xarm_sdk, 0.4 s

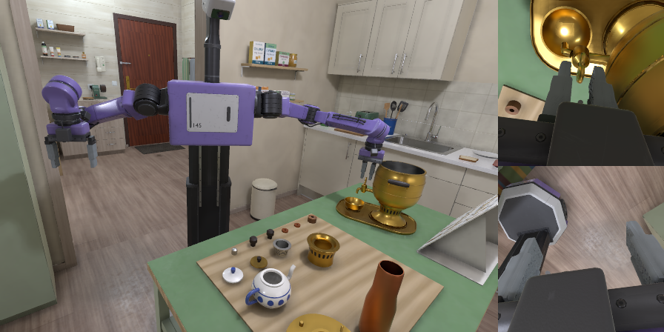R 319 -430 284, 0 0 -100, 0 -100 0, 94. L 209 677 179, 0 1 -100, 69 73 1, 22. Base. Camera 1160 -67 578, -92 20 -34, 19 98 6
right.set_servo_cartesian([319.5, -430.4, 284.2, -180.0, 0.0, 0.0])
right.set_gripper_position(850)
left.set_servo_cartesian([209.0, 677.4, 178.5, 179.7, -0.1, 136.7])
left.set_gripper_position(201)
base.move(0.0, 0.0, 0.0)

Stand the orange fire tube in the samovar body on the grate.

right.set_servo_cartesian([319.6, -430.1, 284.5, -180.0, 0.0, 0.0])
left.set_servo_cartesian([209.0, 678.1, 186.7, 179.7, 0.0, 136.7])
